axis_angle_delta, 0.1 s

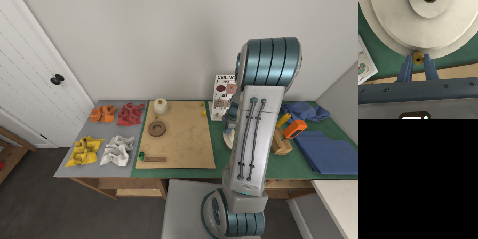R 473 -69 85, 0 0 -100, -100 2 0, 21. Base. Camera 0 158 716, 64 7 -77, 10 -99 0

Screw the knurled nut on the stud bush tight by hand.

position: 0.0 -0.1 -0.1; rotation: 0.00 0.00 -1.00 2.5; gripper: 0.0
base: 0.0 0.0 0.0
